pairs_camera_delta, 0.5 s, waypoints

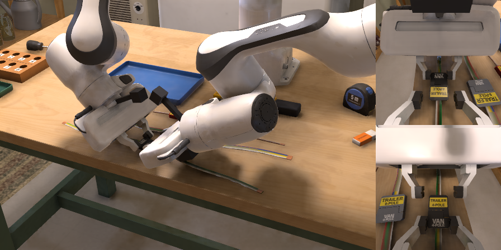R -103 32 1095, 68 74 -3, -54 47 -70, 32. L -63 33 1064, -71 19 68, 54 -47 70, 48. Camera 637, -4 -85 -53

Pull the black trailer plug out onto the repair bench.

R: position x=-1 y=-4 z=-3 rotation rx=-0.1 ry=-0.3 rz=-0.2 grip=-32 | L: position x=-10 y=+6 z=+12 rotation rx=-0.1 ry=-0.2 rz=+0.0
